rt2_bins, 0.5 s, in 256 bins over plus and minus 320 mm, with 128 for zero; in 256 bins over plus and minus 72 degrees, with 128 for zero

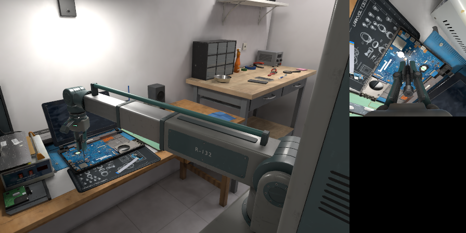R 814 171 83, -2 4 -100, 78 63 1, 10. Base. Camera -76 458 576, 67 -63 -38, -68 -73 1

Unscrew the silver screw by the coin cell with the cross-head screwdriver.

0 127 128 128 127 128 174 254 128 128 128
